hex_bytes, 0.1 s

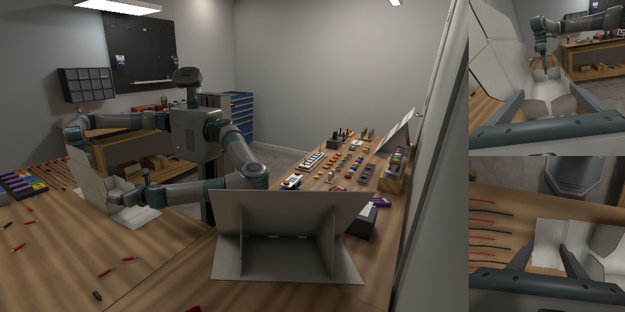R -724 554 1067, 5 100 -3, 80 -6 -60, 67. L -462 486 875, -77 24 59, 60 0 80, 119. Base. Camera 569, 0 36 93, 100 1 0

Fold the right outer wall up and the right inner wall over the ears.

7FF8167B68008008007A08017FF805800800800127800800800
